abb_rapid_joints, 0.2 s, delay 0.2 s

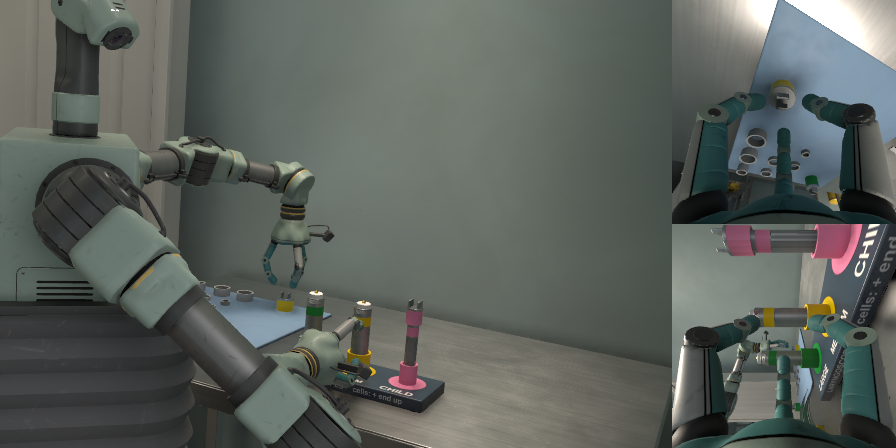R joints 48 27 -91 115 -31 -51 -44, 488 88 99, 70 71 0, -36 35 -87, 62, tips 0 -39 146, 34 19 147, -34 19 147. L joints 95 58 -113 44 -103 95 -125, 516 617 85, 0 0 -100, 17 -99 0, 49, tips 0 32 146, 28 -16 147, -28 -16 147. Torso joints 435. Base. Camera 33 -1167 520, 31 94 -16, 95 -30 8
T_ROB_R: MoveAbsJ [48.0,27.4,-91.1,115.3,-31.2,-51.1,-43.6], vmax, fine, tool0;
T_ROB_R: g_MoveTo 61.8;
T_ROB_R: Set_thumb [0.0,-38.8,146.3];
T_ROB_R: Set_index [33.7,19.4,146.6];
T_ROB_R: Set_middle [-33.9,19.4,146.9];
T_ROB_L: MoveAbsJ [95.2,58.1,-112.7,44.2,-103.4,95.2,-125.0], vmax, fine, tool0;
T_ROB_L: g_MoveTo 48.5;
T_ROB_L: Set_thumb [0.0,32.1,146.3];
T_ROB_L: Set_index [28.0,-16.0,146.5];
T_ROB_L: Set_middle [-28.0,-16.4,146.7];
Set_torso [434.8];
Set_base [0.0,0.0,0.0];

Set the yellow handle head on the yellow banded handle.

T_ROB_R: MoveAbsJ [48.0,27.4,-91.1,115.2,-31.3,-51.1,-43.5], vmax, fine, tool0;
T_ROB_R: g_MoveTo 61.9;
T_ROB_R: Set_thumb [0.0,-38.7,146.3];
T_ROB_R: Set_index [33.7,19.5,146.5];
T_ROB_R: Set_middle [-34.0,19.4,146.8];
T_ROB_L: MoveAbsJ [93.3,57.6,-112.1,42.2,-102.5,93.9,-124.6], vmax, fine, tool0;
T_ROB_L: g_MoveTo 48.2;
T_ROB_L: Set_thumb [0.0,32.5,146.2];
T_ROB_L: Set_index [28.1,-16.0,146.5];
T_ROB_L: Set_middle [-27.9,-16.7,146.6];
Set_base [-0.1,-0.1,0.0];
